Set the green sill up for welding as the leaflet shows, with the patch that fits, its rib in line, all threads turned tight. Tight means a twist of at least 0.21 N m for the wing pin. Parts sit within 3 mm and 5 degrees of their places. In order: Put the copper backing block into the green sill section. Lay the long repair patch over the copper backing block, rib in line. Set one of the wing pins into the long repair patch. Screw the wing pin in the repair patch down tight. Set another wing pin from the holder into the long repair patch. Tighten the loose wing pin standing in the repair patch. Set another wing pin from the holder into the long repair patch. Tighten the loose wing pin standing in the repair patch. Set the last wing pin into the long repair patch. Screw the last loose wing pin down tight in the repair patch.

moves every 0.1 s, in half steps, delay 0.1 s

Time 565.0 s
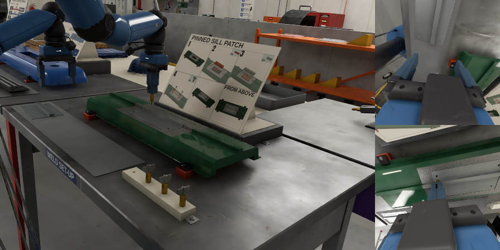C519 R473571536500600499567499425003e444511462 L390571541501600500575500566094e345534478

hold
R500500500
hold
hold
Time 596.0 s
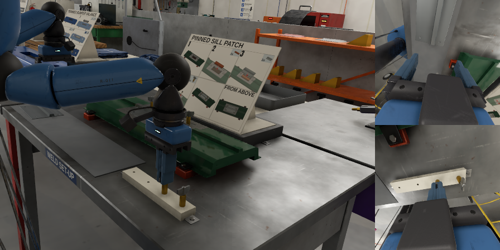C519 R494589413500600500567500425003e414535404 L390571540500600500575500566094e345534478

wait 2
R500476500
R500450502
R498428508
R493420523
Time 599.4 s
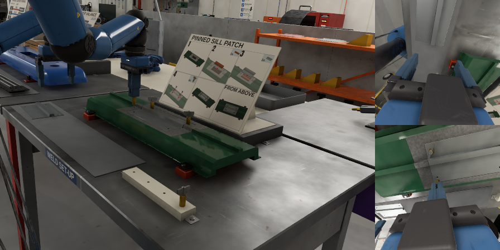C519 R459572524500600500567500425003e435523448 L390571541500600500575500566094e345534478

R500518502
R500520502
R500520500
R500518500
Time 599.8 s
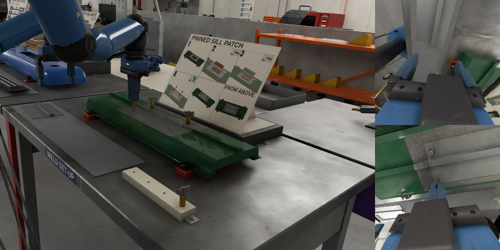C519 R459576524500600500567500425003e435523448 L390571541500600500575500566094e345534478

hold
R500506502500508500500
R499506504500546500500
R499506504500588500500
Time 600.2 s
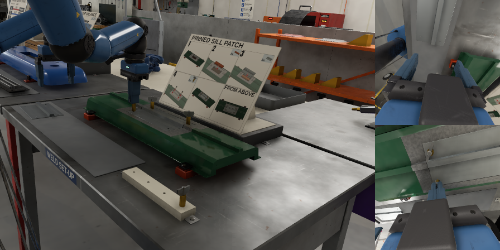C519 R459577524500600500565500424003e435523448 L390571540500600500575500566094e345534478

R499504504500608500500
R499504504500610500500
R499504504500610500500
R499504504500612500500
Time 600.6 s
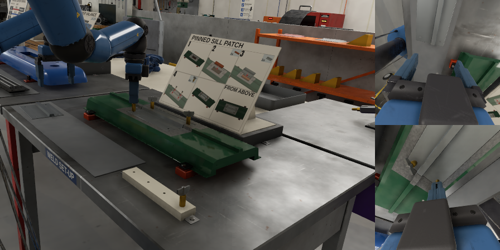C519 R459577524500600500487500401003e435523448 L390571540500600500575500566094e345534478

R499504504500612500500
R499504504500612500500
R499504504500612500500
R499504504500604500500
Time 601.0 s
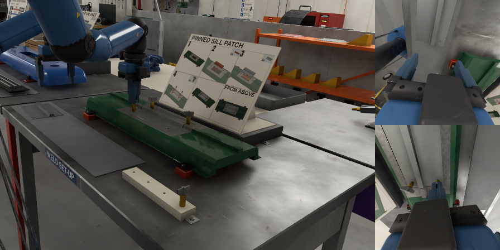C519 R459577524500600500417500444003e435523448 L390571540500600500575500566094e345534478

R499504504500566500500
R499504504500524500500
hold
hold
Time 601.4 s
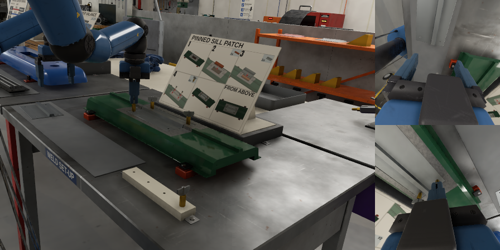C519 R459577524500600500402500480003e435523448 L390571540500600500575500566094e345534478

R499504504500502500525
hold
R499504504500500500500
hold
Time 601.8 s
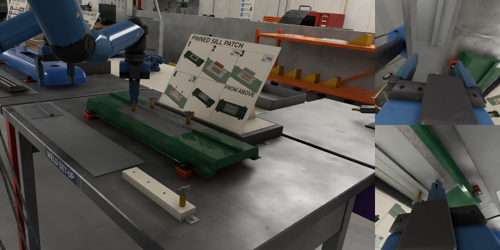C519 R459578524500600500402500480011e435523448 L390571540500600500575500566094e345534478

hold
hold
hold
R497494497
